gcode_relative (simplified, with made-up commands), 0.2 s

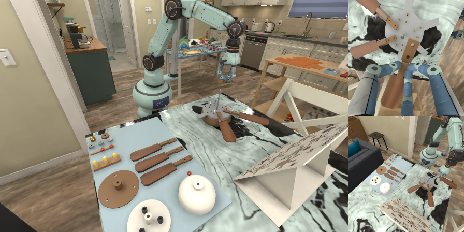R 475 216 240, 1 0 -100, -94 35 -1, 9, tips 0 -19 145, 10 6 142, 0 7 144. Base. Camera 1032 -483 574, -70 43 -57, 53 85 0

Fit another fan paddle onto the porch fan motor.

G91 G1 X0.5 Y26.2 Z-39.6 A0.1 B0.1 C7.9 S22.1
